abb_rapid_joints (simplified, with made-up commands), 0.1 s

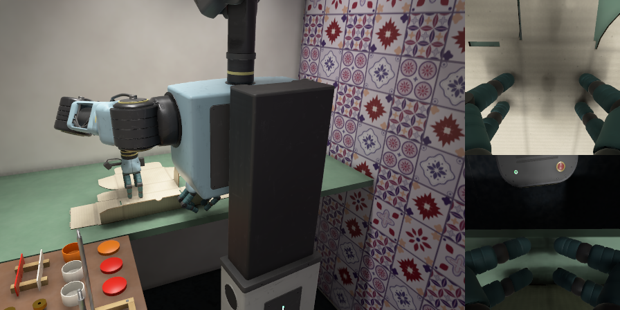R joints 82 12 -115 115 71 -70 24, 277 8 24, 0 0 -100, 9 100 0, 20, tips 19 -18 109, 19 18 109, -19 18 109, -19 -18 109. L joints 84 25 -114 68 96 -64 -142, 540 160 15, -1 0 -100, 100 -10 -1, 68, tips 19 47 131, 19 -38 130, -19 -47 131, -19 47 130. Torso joints 717. Base. Camera -605 391 607, 81 -46 -37, -49 -87 1
T_ROB_R: MoveAbsJ [82.3,12.1,-114.8,115.1,70.9,-69.9,23.5], v10, fine, tool0;
T_ROB_R: g_MoveTo 19.7;
T_ROB_R: Set_thumb [18.6,-17.9,109.2];
T_ROB_R: Set_index [18.6,18.0,109.1];
T_ROB_R: Set_middle [-18.6,18.0,109.1];
T_ROB_R: Set_ring [-18.6,-17.9,109.1];
T_ROB_L: MoveAbsJ [84.5,24.9,-114.4,68.5,96.1,-63.8,-142.5], v10, fine, tool0;
T_ROB_L: g_MoveTo 68.4;
T_ROB_L: Set_thumb [18.7,46.8,130.6];
T_ROB_L: Set_index [18.6,-37.8,129.8];
T_ROB_L: Set_middle [-18.6,-47.3,130.7];
T_ROB_L: Set_ring [-18.6,46.9,130.5];
Set_torso [717.1];
Set_base [0.0,0.0,0.0];

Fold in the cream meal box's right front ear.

T_ROB_R: MoveAbsJ [82.3,11.8,-114.5,114.6,71.3,-70.0,23.2], v20, fine, tool0;
T_ROB_R: g_MoveTo 19.3;
T_ROB_R: Set_thumb [18.6,-17.2,109.3];
T_ROB_R: Set_index [18.6,17.6,109.3];
T_ROB_R: Set_middle [-18.6,17.6,109.3];
T_ROB_R: Set_ring [-18.6,-17.9,109.7];
T_ROB_L: MoveAbsJ [83.0,24.6,-115.2,68.1,95.0,-61.7,-142.1], v80, fine, tool0;
T_ROB_L: g_MoveTo 70.6;
T_ROB_L: Set_thumb [18.6,45.1,131.4];
T_ROB_L: Set_index [18.6,-40.7,131.1];
T_ROB_L: Set_middle [-18.6,-49.0,130.8];
T_ROB_L: Set_ring [-18.6,45.4,131.0];
Set_torso [715.7];
